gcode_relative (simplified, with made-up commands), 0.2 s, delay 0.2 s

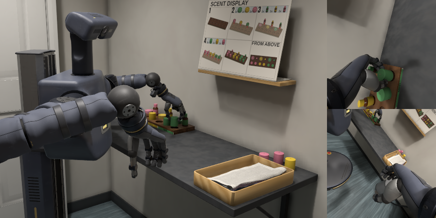R 304 -323 973, 0 0 -100, 39 92 0, 62, tips 15 9 125, 21 85 125, 4 85 126, -13 86 122, -27 88 109. L 330 545 871, 0 24 -97, -100 3 0, 32, tips 15 -25 124, 23 -72 125, 6 -72 125, -10 -43 56, -22 -42 51. Base. Camera 436 -1190 1342, -9 97 -24, 100 9 1

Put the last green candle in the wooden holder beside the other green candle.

T1 G91 G1 X0.0 Y0.0 Z0.0 A0.0 B0.0 C0.0 S62.3
T2 G91 G1 X0.6 Y0.2 Z0.7 A0.0 B0.0 C0.0 S17.1
